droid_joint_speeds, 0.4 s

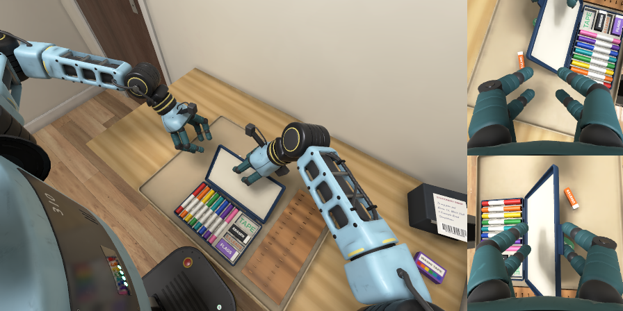R joints 76 25 -86 89 102 -67 51, 448 40 910, -18 50 -85, 98 15 -12, 44, tips 19 -30 131, 19 30 131, -19 31 131, -19 -30 131. L joints 85 84 -101 131 -87 47 -114, 399 192 919, 23 -51 -83, -91 -41 0, 31, tips 19 24 131, 19 -24 131, -19 -24 131, -19 24 131. Torso joints 691. Base. Camera 225 -176 1431, 35 43 -83, 75 -67 -3

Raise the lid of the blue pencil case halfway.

[0.07, 0.28, -0.05, 0.64, -0.23, 0.17, 0.36, 0.61, 0.000, 0.000, 0.000, 0.000, 0.000, 0.000, 0.000, -0.003, 0.000, 0.000, 0.000, 0.000, 0.08, -1.02, -0.20, -0.73, -0.34, 0.00, 0.77, 0.72, 0.000, 0.000, 0.000, 0.000, 0.000, 0.000, 0.000, 0.000, 0.000, 0.000, 0.000, 0.000, 0.000, 0.000, 0.000, 0.000]
